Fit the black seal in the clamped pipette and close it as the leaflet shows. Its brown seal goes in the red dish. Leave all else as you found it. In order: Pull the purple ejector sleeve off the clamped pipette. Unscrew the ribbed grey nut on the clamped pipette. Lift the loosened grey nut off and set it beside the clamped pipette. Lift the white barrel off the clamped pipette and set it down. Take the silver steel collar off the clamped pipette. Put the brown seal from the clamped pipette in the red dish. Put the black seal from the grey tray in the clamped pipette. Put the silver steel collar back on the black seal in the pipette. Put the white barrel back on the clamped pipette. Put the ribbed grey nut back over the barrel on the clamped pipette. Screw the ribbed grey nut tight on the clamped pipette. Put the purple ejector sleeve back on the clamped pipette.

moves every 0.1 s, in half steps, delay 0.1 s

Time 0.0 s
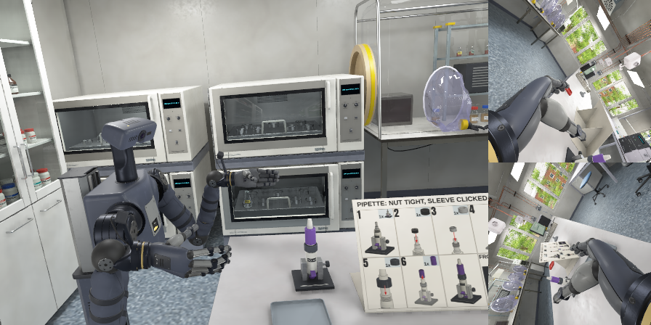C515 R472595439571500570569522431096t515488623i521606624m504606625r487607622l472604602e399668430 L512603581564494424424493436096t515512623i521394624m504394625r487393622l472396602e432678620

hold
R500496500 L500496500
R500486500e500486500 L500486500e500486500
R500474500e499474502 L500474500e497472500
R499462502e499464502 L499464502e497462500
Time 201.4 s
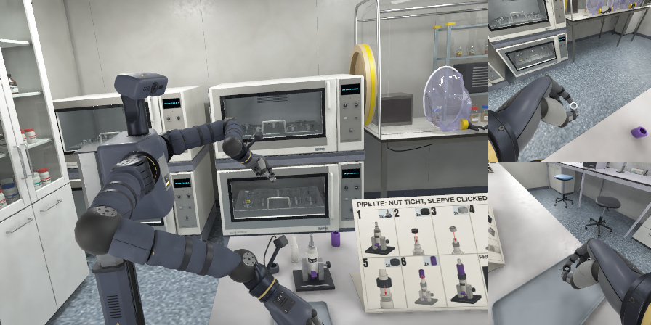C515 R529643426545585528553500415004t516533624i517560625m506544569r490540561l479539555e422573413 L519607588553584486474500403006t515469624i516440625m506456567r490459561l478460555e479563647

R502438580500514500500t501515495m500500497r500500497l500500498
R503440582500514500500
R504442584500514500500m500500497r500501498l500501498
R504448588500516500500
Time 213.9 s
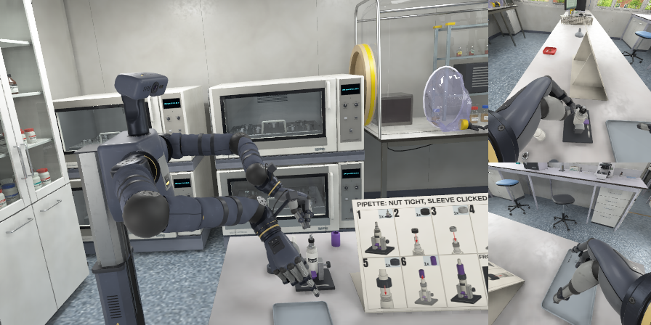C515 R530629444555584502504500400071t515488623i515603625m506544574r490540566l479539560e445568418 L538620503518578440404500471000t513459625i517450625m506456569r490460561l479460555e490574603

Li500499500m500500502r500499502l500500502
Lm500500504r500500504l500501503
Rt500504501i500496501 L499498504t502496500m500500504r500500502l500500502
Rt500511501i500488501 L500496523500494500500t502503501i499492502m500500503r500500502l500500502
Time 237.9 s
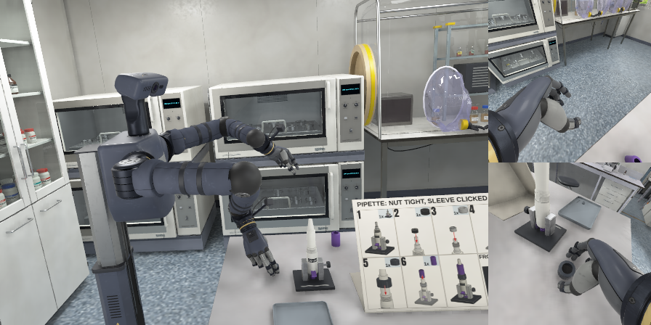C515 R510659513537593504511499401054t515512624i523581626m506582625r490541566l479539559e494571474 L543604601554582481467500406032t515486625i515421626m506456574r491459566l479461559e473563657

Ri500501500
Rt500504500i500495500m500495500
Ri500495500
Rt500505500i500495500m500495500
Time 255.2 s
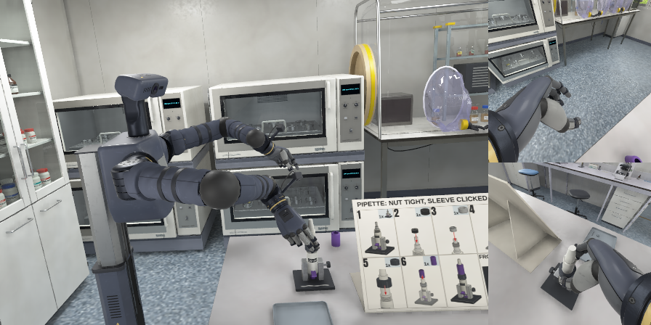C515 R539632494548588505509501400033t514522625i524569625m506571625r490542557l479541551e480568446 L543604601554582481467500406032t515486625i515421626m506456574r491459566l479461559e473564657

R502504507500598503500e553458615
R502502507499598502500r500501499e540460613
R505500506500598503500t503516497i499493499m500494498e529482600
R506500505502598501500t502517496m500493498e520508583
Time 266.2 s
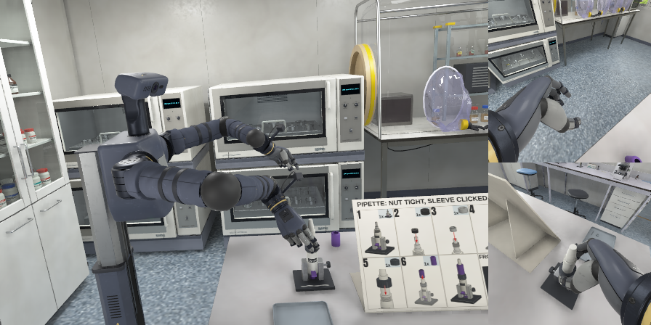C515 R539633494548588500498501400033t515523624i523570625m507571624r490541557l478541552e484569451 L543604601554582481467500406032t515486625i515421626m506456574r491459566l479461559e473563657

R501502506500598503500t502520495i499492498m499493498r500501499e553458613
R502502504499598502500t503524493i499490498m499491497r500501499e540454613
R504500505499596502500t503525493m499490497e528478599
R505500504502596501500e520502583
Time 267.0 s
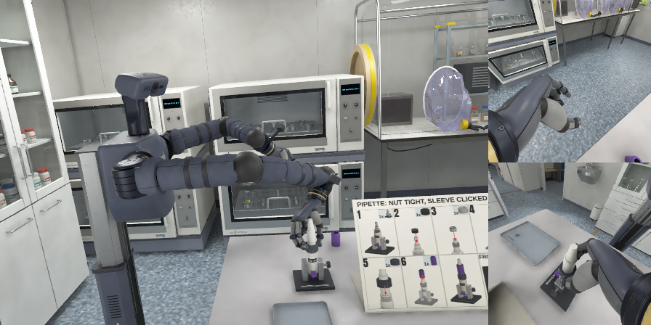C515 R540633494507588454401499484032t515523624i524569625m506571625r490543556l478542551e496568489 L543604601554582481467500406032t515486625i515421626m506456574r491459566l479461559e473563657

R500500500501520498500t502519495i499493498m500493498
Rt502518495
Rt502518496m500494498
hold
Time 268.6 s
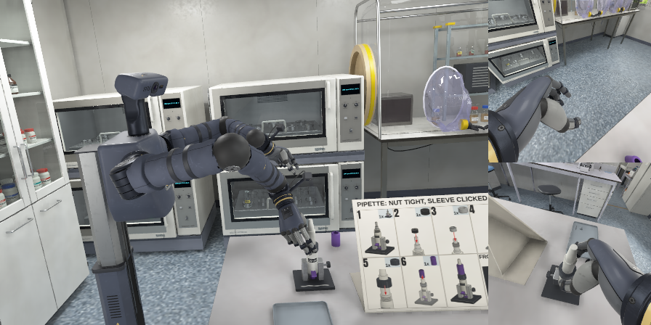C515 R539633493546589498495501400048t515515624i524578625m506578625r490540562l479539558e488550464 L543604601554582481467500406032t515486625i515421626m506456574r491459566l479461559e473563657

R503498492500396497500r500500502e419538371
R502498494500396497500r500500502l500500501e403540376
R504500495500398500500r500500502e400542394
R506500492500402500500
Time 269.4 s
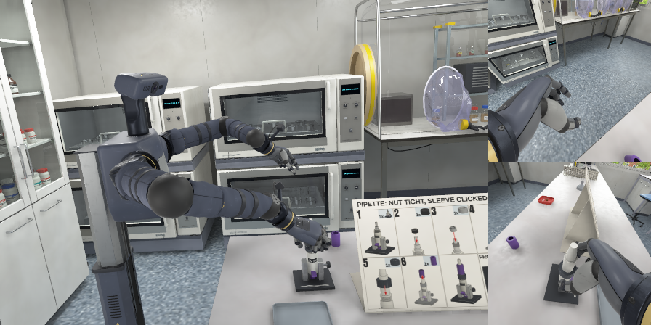C515 R539633493508588546599500484048t515515624i524578625m506579626r490540566l479539560e456562424 L543604601554582481467500406032t515486625i515421626m506456574r491459566l479461559e473563657

hold
hold
hold
Rt500505500i500496500m500494499
hold
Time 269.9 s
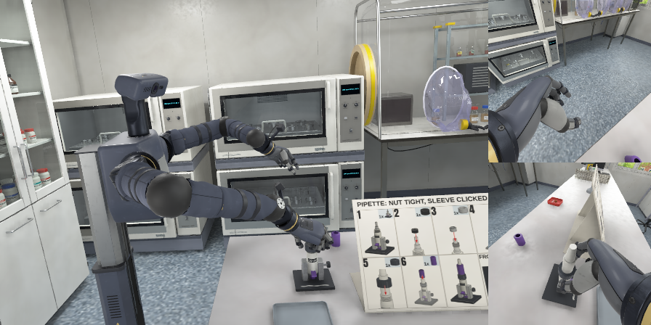C515 R540633493506588547599500487048t515515624i524578625m506578626r490540566l479539560e456561424 L543604601554582481467500406032t515486625i515421626m506456574r491459566l479461559e473563657

Rt500505500i500496501m500495500
Rt500504500i500496500m500496500
Rt500499500i500496500m501496500
Rt501504499i500498499m500498499
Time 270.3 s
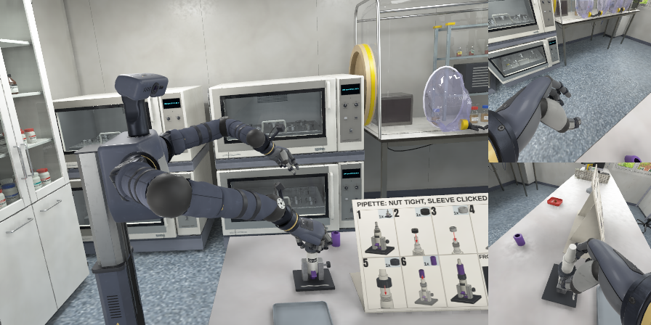C515 R540633493506588547599500487038t515520624i524573626m506572625r490540566l479539560e456561424 L543604601554582481467500406032t515486625i515421626m506456574r491459566l479461559e473563657

Rt502518496i499493499m500494498r500501498l500500498
Rt502526493i499489497m499490496r500500497l501500497
R500500500500506500500t502523494i499491498m500491497
R497500500500524500500t502525493i499489497m500489496r500500497l501501497
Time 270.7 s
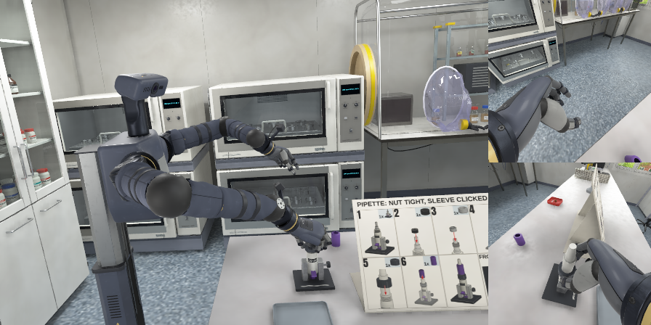C515 R540633493507588546599500486032t515522624i523570625m506570624r490540564l479539557e456561424 L543604601554582481467500406032t515486625i515421626m506456574r491459566l479461559e473563657

R497500500502546501500r500500497
R496500502502572501500t503524493l500500498e526532515
R495500504500590500500t504526492r500500497l500500498
R496500505500596500500l500500498
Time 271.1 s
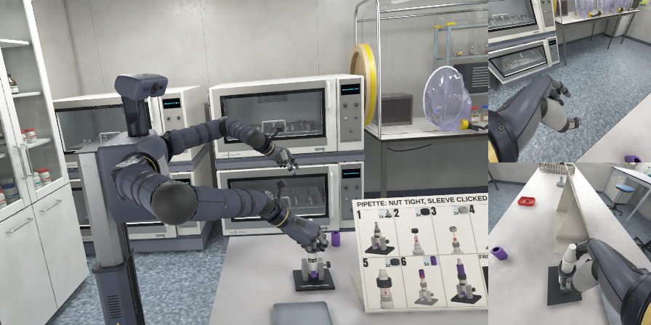C515 R539633493528588538579501439032t514523624i524570625m506569624r490540560l479540554e461567427 L543604601554582481467500406032t515486625i515421626m506456574r491459566l479461559e473563657

R498500506500598500500t503524494m499490497r500501497l500501498e592498580
R498500506499598502500t503522494i499491498m500491497l500501498
R501500506499596502500t504521494i499492498m500492497
R501502506499596502500t504519496i499493499m500493498r499501499l500501499e573508603 Le500498500
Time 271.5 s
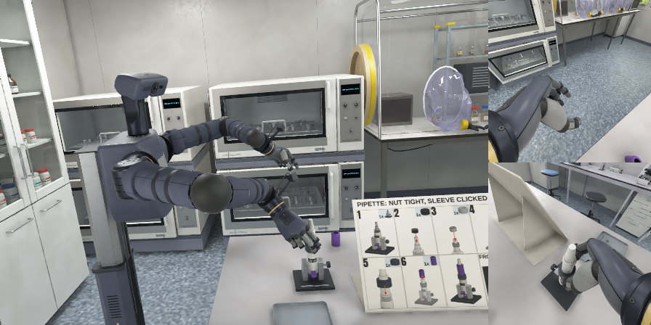C515 R539633493545588514527501404032t513522624i524570625m506569624r491541557l479541552e476567440 L543604601554582481467500406032t515486625i515421626m506456574r491459566l479461559e473563657

R502502507499598502500t505517496i499494499m500494498l500501499e565482610
R504502505498598503500r499501499e554460614
R504502505498596503500r500501499e541456611
R506502505499598502500t504518496i499493498e528476599
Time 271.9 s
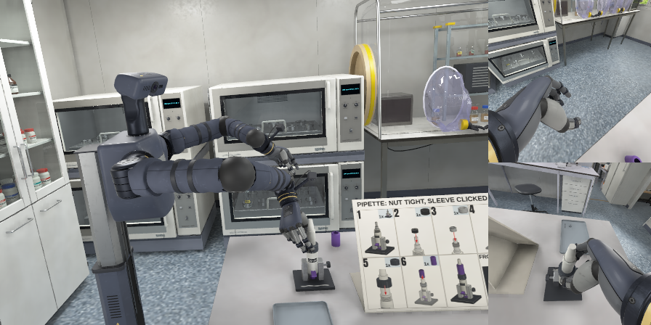C515 R539633494542588480456500410032t514522624i524570625m506569624r490542556l478542551e490565463 L543604601554582481467500406032t515486625i515421626m506456574r491459566l479461559e473563657

R509500502502598501500t504520495i499492498m500492498r500501499e520498586
R508500499502598501500t504522494i499490497e517526573
R508500499500592500500t504523494m500490497
R507502498500572500500t505525493i498487497m499488496e507530550 Le499500502
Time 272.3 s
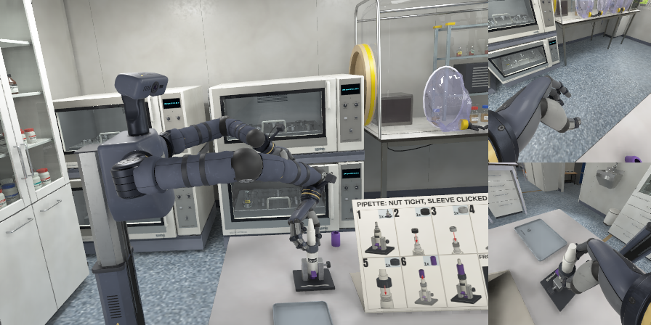C515 R539633494517588456407500463032t513523624i524570625m506570624r490543556l478542551e495564482 L543604601554582481467500406032t515486625i515421626m506456574r491459566l479461559e473563657

R504502495503550500500e504508541
R501500496501524498500
hold
R501502496t505523494i499489497m500491497
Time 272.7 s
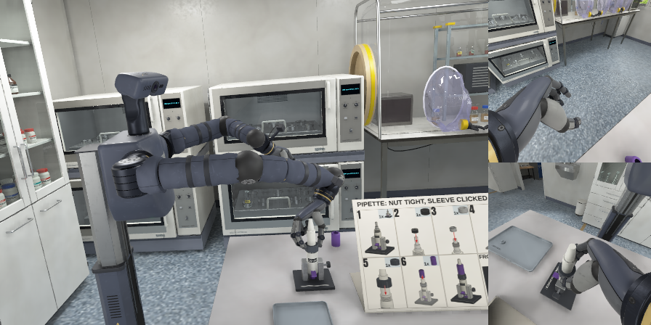C515 R539633494504588453400500492032t514522624i523569625m505569624r490543556l478542551e496568491 L543604601554582481467500406032t515486625i515421626m506456574r491459566l479461559e473562657

Rt505521495i499491498m501492498
Rt505520495
Rt503513498i500494499m500495499
R501500496502490501500t500503500i500498500m499499500
R499500494502474501500t499499500i500501500m499501500
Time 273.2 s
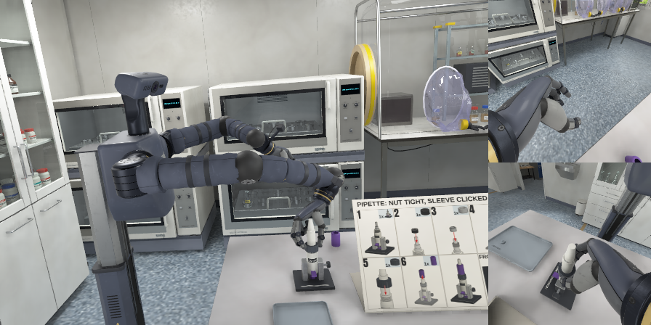C515 R539633495504588453400500491033t514522624i523570625m506569625r490543556l478542551e496568491 L543604601554582481467500406032t515486625i515421626m506456574r491459566l479461559e473562657

R496500495501454498500t499498500i499502500m500502500
R496502495501434498500t500497500i500503500m500503500
R495500494500414500500t500495500i500505500m500505500r500500501l500500501
R494498495500402500500t501495500i500505500m500506500r500498504l500498504
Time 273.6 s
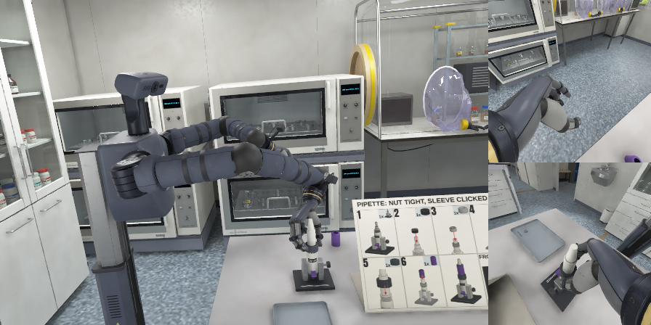C515 R540633493527588461417500444041t514518624i523574625m505573625r490543556l478542551e495558483 L543604601554582481467500406032t515486625i515421626m506456574r491459566l479461559e473562657

R494498495502398501500t501497500i500504500m501505500r500497505l500499503
R493500492500396503500r500498506l501498505e472466421
R494500491500396500500i501501500l500500503e465492398
R499502492500398500500l500500503e454522375
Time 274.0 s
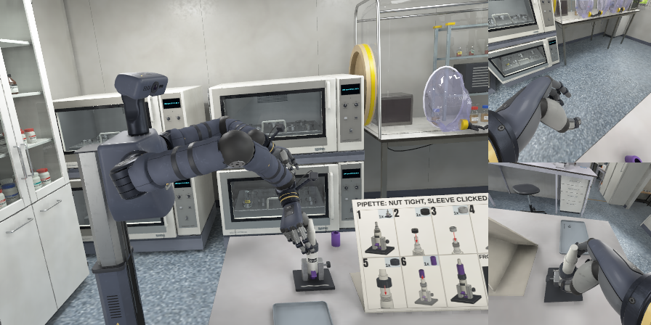C515 R539633493545588487472500404048t514515624i523577625m506578625r490540562l478540556e491550471 L543604601554582481467500406032t515486625i515421626m506456574r491459566l479461559e473563657

R500500493500398500500r500500502l500500502e440542367
R502500491501398498500i500501500r500500502e422536368
R502500494501396498500r500500502e407534377
R504500495501396498500r500500502l501500501e399544391
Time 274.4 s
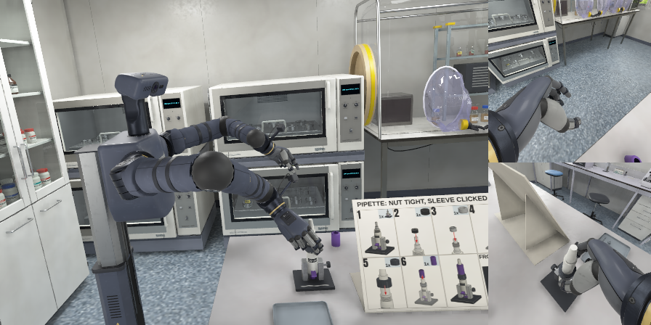C515 R540633493538588527557501418048t514515624i524578625m506578625r490540565l478540558e472558437 L543604600554582481467500406032t515486625i515421626m506456574r491459566l479461559e473563657

R505500494501398498500
R506500492501406498500
R506500495501424498500l500499501e456510469
R508498496501448498500e478508486
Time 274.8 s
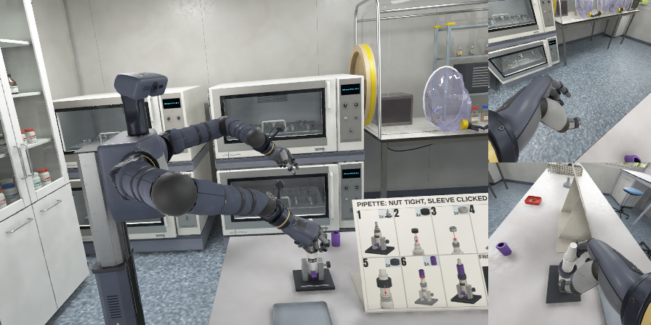C515 R539633493512588545596500474048t514515624i524578625m506578625r490540566l479540559e457562424 L543604600554582481467500406032t515486625i515421626m506456574r491459566l479461559e473562657

R507500498501476498500e494504495
hold
R501500498500500500500
hold
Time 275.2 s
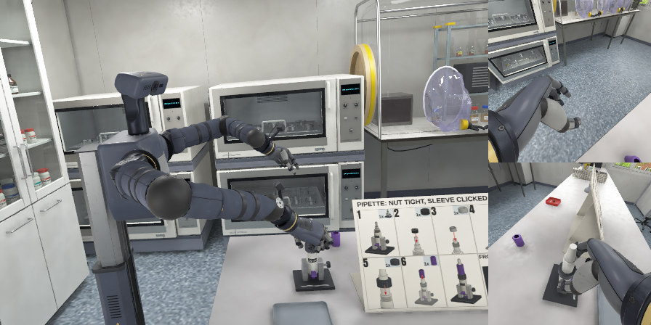C515 R540633493508588547599500484048t515515624i524578625m506578625r490540566l478539560e456562424 L543604601554582481467500406032t515486625i515421626m506456574r491459566l479461559e473562657

hold
Rt500505500i500495500m500496500
hold
Rt500505500i500495500m500496500
Rt500504500i500495500m500496500
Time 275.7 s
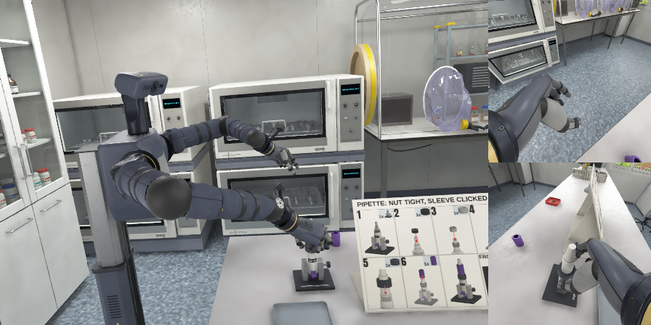C515 R540633493508588547599500484041t515519624i524574625m506575625r490540566l478539560e456562424 L543604601554582481467500406032t515486625i515421626m506456574r491459566l479461559e473562657

Rt500504500i500495500m500496500
Rt500499500i500495500m500496500
Ri499500500m500496501
Rt501504499i500498499m500499500
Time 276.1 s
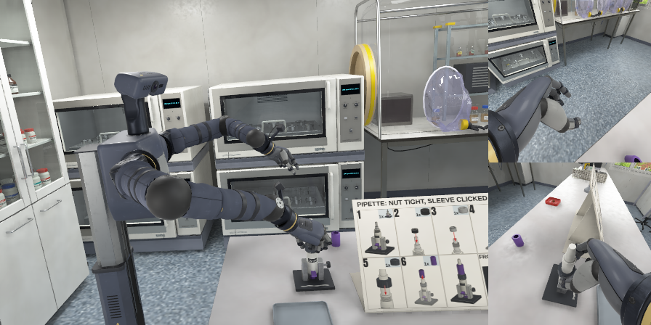C515 R540633493508588547599500484036t515519625i524570626m506571625r490540566l478539560e456562424 L543604601554582481467500406032t515486625i515421626m506456574r491459566l479461559e473562657

Rt502520496i499491498m500493498r500501498l500501498
Rt503533490i499484496m500487494r500500497l501500497
R497500500500506500500t504538486i498481494m499483492r500500497l501501497
R497500500500524500500m499483493r500500497l501501497
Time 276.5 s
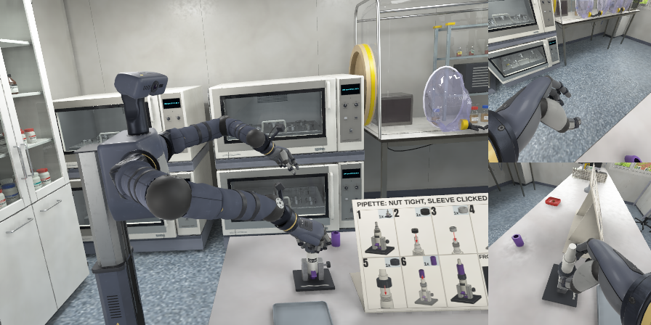C515 R540633493508588547599500484032t515522624i524569625m507570625r490540564l479539558e456562424 L543604601554582481467500406032t515486625i515421626m506456574r491459566l479461559e473562657

R496502502499546502500t504537486i497480494m499482493r500500497
R496502502499570502500t503532489i497483495m500485495r500500497l500500498
R495502504500588500500t503529491i497484496m500486496r500500497l500500498
R496504505501594498500t504533489i497482495m500485495l500500498
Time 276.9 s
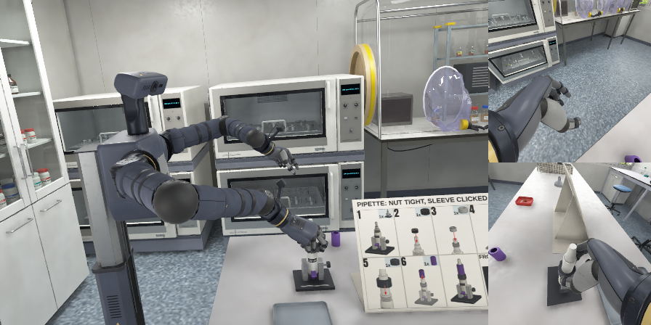C515 R539633493525588539584500445031t515523624i525569625m506569625r490540560l479540555e459565425 L543604601554582481467500406032t515486625i515421626m506456574r491459566l479461559e473562657

R498504506500594500500t504537486i497480493m500483493r500501497l500501498
R498506506500596500500t505538486l500501498e590508590 Le499500502
R500506507499596502500
R501506508500594503500i496482494r500501499l500501498e572510600 Le499500502
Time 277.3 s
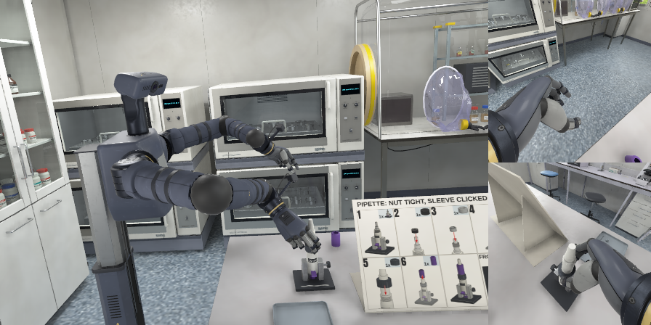C515 R539633493547588509518500402031t513522624i525568625m506569624r490541557l478541552e480569445 L543604601554582481467500406032t515486625i515421626m506456574r491459566l479461559e473562657

R501506508500594503500e563486606 Le499500502
R502506507500596503500e554464611
R505506506499594502500t507538486i496481494m499484494r499501499e541456609
R506504505499588502500e531474599
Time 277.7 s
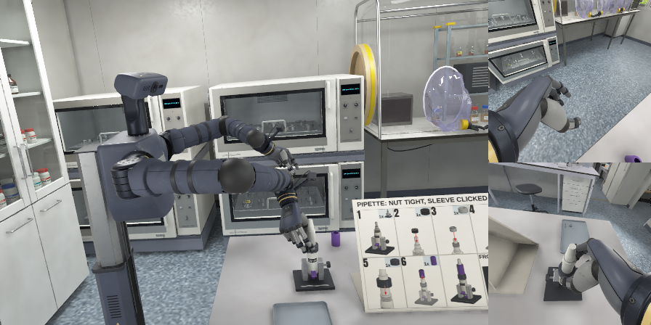C515 R539633494543588480457501410031t514522624i525568625m506569624r490542557l478542551e490565462 L543604601554582481467500406032t515486625i515421626m506456574r491459566l479461559e473562657

R508504503500578503500e520490580
R506504502502560501500e511506551
R502506501503540500500
R500506500
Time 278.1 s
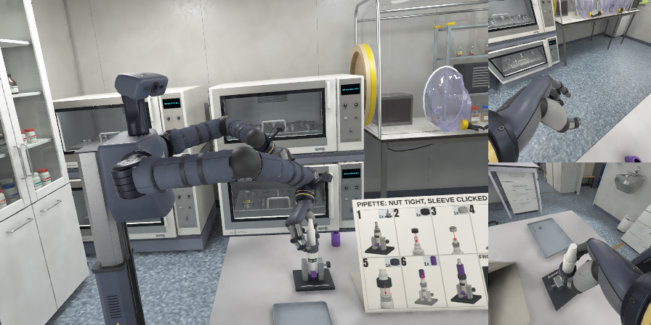C515 R539633494526588461417500445031t510523624i524568626m505570625r490542556l478542550e495563480 L543604601554582481467500406032t515486625i515421626m506456574r491459566l479461559e473562657

R500506500502506501500t511537486i497480493m500482493r500501500
hold
hold
R500506500502516501500t512537486
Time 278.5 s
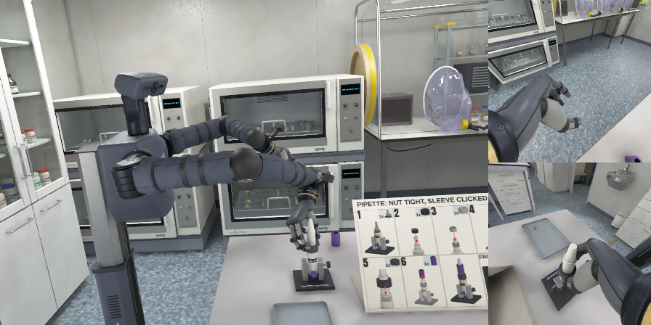C515 R539633494526588460415500447030t511523624i525568626m506570625r490543556l478542550e495563480 L543604601554582481467500406032t515486625i515421626m506456574r491459566l479461559e473562657

R503506500502526501500
R503506500502520501500
Rt514537486i495479493
hold
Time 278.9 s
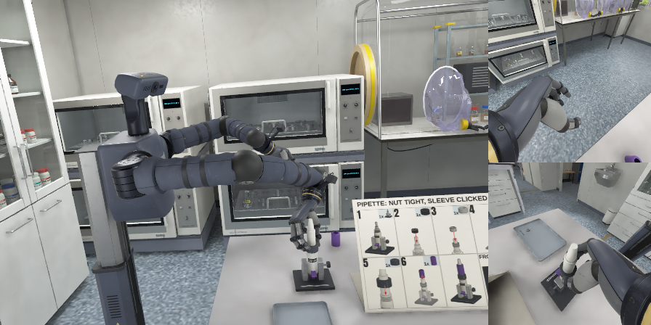C515 R540633494521588458410501457031t510524624i525568626m507570625r490543556l478542550e495565482 L543604601554582481467500406032t515486625i515421626m506456574r491459566l479461559e473562657

hold
R500506500500516500500t516537485i496479492
R502506501500528500500
R501504498502520501500
R502504497502508501500
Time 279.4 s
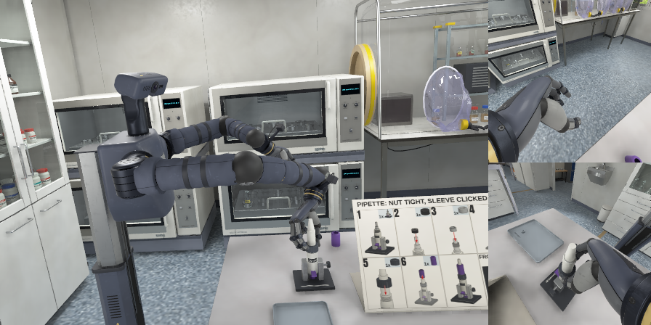C515 R539633495517588456406501466030t511524624i525569626m507570625r490543556l478542550e496567484 L543604601554582481467500406032t515486625i515421626m506456574r491459566l479461559e473562657

R501504496
Rt517536486i495477492
Rt514528491i496483494m499486495
Rt505510499i499494499m500495499
Rt500499500i501501500m500501500
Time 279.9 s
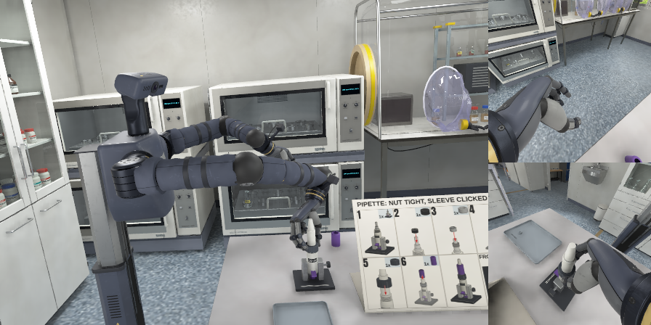C515 R539633495515588455405500468031t511523624i524569626m507570625r490543556l478542550e496567484 L543604601554582481467500406032t515486625i515421626m506456574r491459566l479461559e473562657

Rt500498500i501502500m500502500
Rt501498500i500503500m500503500
Rt501497500i500504500m500504500
Rt503490500i500511500m500511500r500498503l500498504
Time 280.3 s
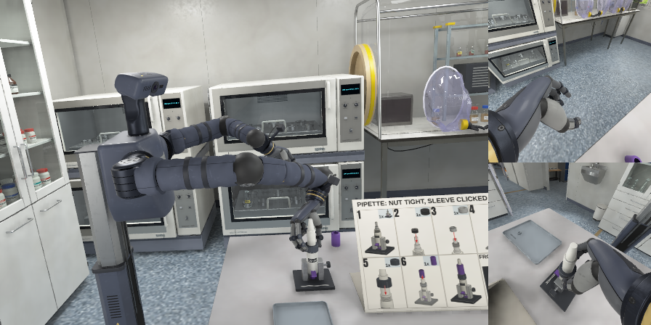C515 R540634494515588455405500469038t510519624i525573626m507574625r490543556l478542550e496568484 L543604601554582481467500406032t515486625i515421626m506456574r491459566l479461559e473562657

Rt504490500i499509500m500508500r500499503l500499503
Rt504494501r500498507l501498506
Rt502499501r500500504l501499502
R499498504t501501500r500500504l500500502
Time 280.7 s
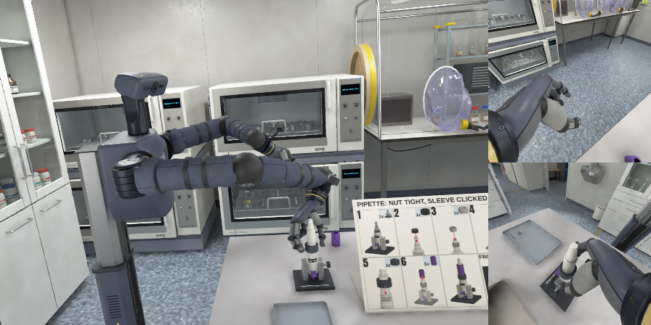C515 R539634494515588456405500469056t514511624i524581626m507581626r490541561l478540555e496568484 L543604601554582481467500406032t515486625i515421626m506456574r491459566l479461559e473562657

R493486522r500500502l500500502
R487474543r500500502e500480520
R489476552500492500500r500500502e501476531
R494484551498484499500l500500502
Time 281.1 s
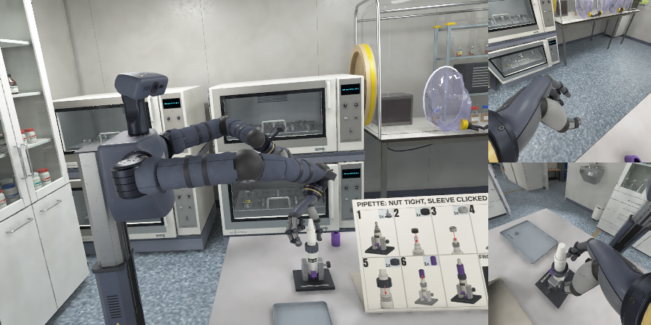C515 R538630502516588456406500467054t515512624i524581626m507581626r490541565l478540558e496564489 L543604601554582481467500406032t515486625i515421626m506456574r491459566l479461559e473562657

R500494540500476497500r500499501
R507502528500468497500l501500501
R510508520500464497500
R511510518500462497500
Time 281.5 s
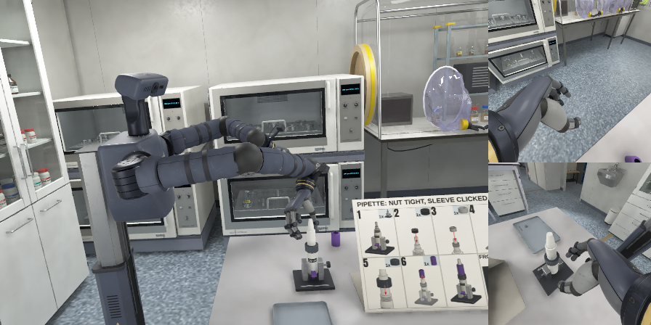C515 R539629509526588459414502449055t515512624i524581626m507581626r490540566l479540559e496562492 L543604601554582481467500406032t515486625i515421626m506456574r491459566l479461559e473563657

R511510518500462497500
R511512518500464497500
R513512520500464497500
R514510518500464497500
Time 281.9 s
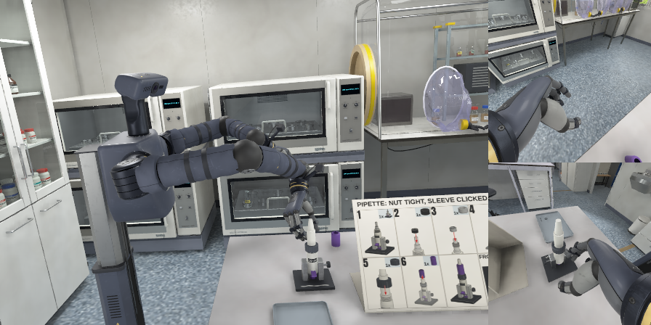C515 R543632514539587469434503425055t515512624i524581626m507581626r490540566l479540559e496560493 L543604601554582481467500406032t515486625i515421626m506456574r491459566l479461559e473563657

R514510518500464497500
R512512517500462497500
R514512518500462497500
R514510518500464497500
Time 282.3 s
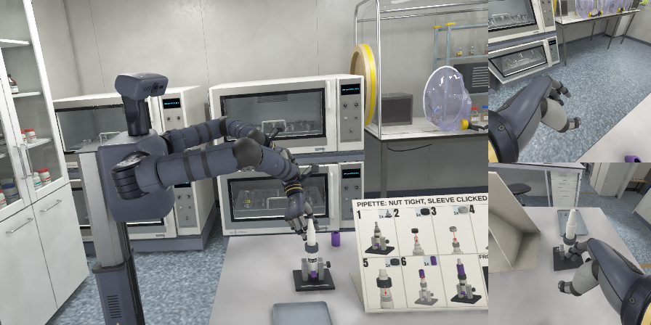C515 R546635517547586480455504411055t515512624i524581626m507581626r490540566l479540559e496559493 L543604601554582481467500406032t515486625i515421626m506456574r491459566l479461559e473563657

R514510518500464497500
R514512518500464497500e500508483
R514512518500464497500e502522474
R512512517500464497500e502526471
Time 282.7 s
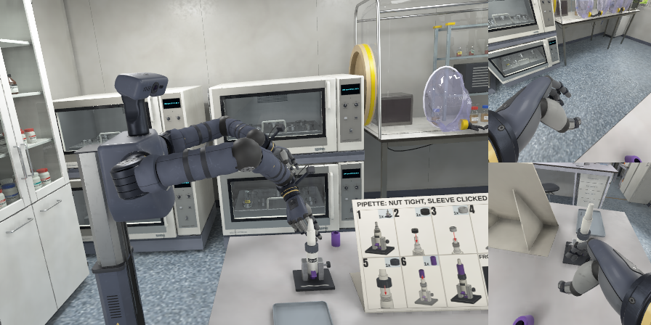C515 R549637522552585493482504402055t515512624i524581626m507581626r490540566l479540559e496559491 L543604601554582481467500406032t515486625i515421626m506456574r491459566l479461559e473562657

R515512516500462497500
R515510516500462497500
R514510518500464497500
R514510518500464497500
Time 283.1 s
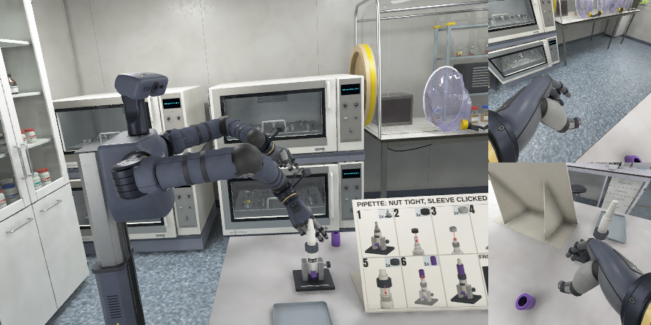C515 R553640527553584510514503401055t515512624i524581626m507581626r490540566l479540559e496562485 L543604601554582481467500406032t515486625i515421626m506456574r491459566l479461559e473562657

R517510518500464497500
R517510518500464497500
R515512516500462497500
R515510516501462496500
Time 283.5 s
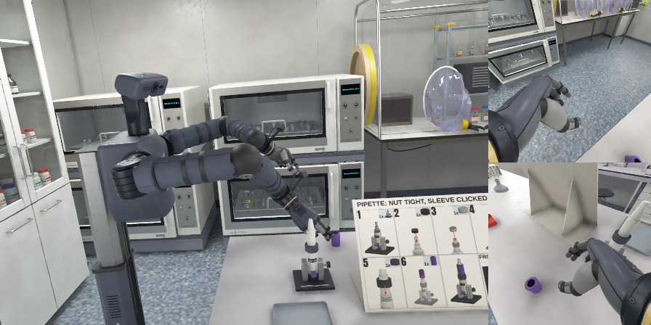C515 R556642531551583522538502407055t515512624i524581626m507581626r490540566l479540559e495561483 L543604601554582481467500406032t515486625i515421626m506456574r491459566l479461559e473562657

R517510518502464497500
R517510518500464497500
R515512516500466497500
R514510515500468497500
